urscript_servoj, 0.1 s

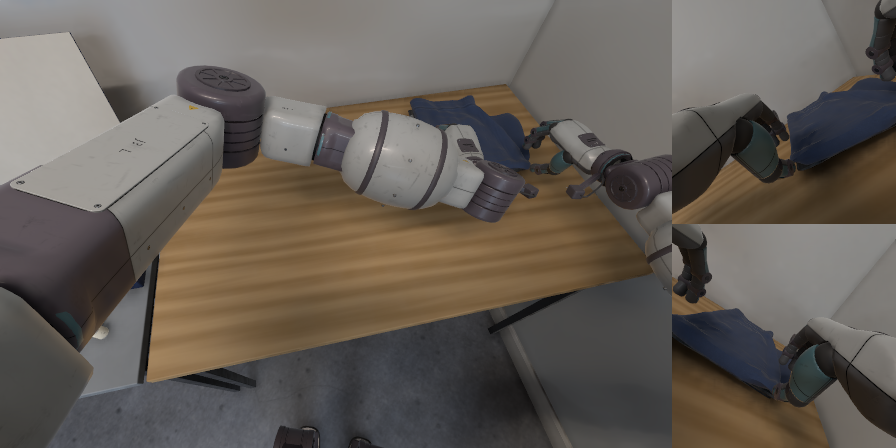R joints 43 55 -27 98 48 -27 9, 799 -378 94, 45 13 -88, 84 28 47, 37, tips 21 30 153, 30 87 154, 6 87 154. L joints 95 7 -103 94 9 -98 108, 747 -156 96, 46 13 -88, -85 -21 -48, 37, tips 21 -29 154, 30 -87 155, 6 -87 154. Torso joints 479. Base. Head 10 58. Camera 184 12 647, 52 9 -85, 17 -98 0
servoj([0.7492, 0.9641, -0.4764, 1.7089, 0.8421, -0.4661, 0.1578]) # right
rq_move(176) # right
set_thumb([0.021, 0.030, 0.153]) # right
set_index([0.030, 0.087, 0.154]) # right
set_middle([0.006, 0.087, 0.154]) # right
servoj([1.6615, 0.1298, -1.7976, 1.6381, 0.1490, -1.7096, 1.8825]) # left
rq_move(175) # left
set_thumb([0.021, -0.029, 0.154]) # left
set_index([0.030, -0.087, 0.155]) # left
set_middle([0.006, -0.087, 0.154]) # left
set_torso([0.479])
set_base([0.000, 0.000, 0.0000])
set_head([0.1751, 1.0197])

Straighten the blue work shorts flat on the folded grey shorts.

servoj([0.8100, 0.9884, -0.5018, 1.7298, 0.8853, -0.5918, 0.1664]) # right
rq_move(175) # right
servoj([1.6731, 0.1454, -1.7409, 1.6625, 0.2293, -1.7023, 1.8395]) # left
set_middle([0.006, -0.086, 0.155]) # left
set_base([0.000, 0.000, -0.0002])
set_head([0.1735, 1.0200])
